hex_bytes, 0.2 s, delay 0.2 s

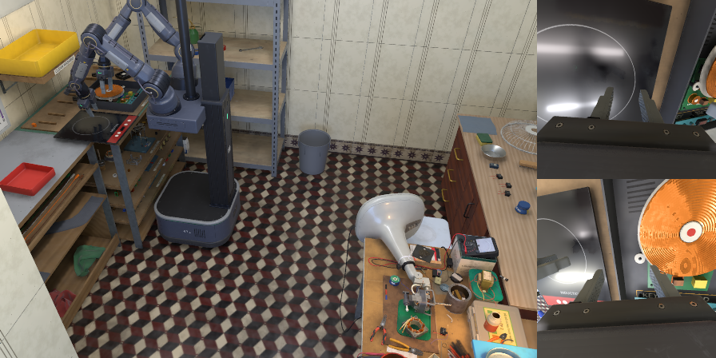R -892 1194 2312, -4 98 -21, 18 22 96, 72. L -929 1238 2149, 6 95 31, 17 -32 93, 40. Base. Camera 1316, 0 62 79, 100 -1 0

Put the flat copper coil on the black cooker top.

89B9C17BB7DB80A7FC588884A4287F7A68087FFA24800800800
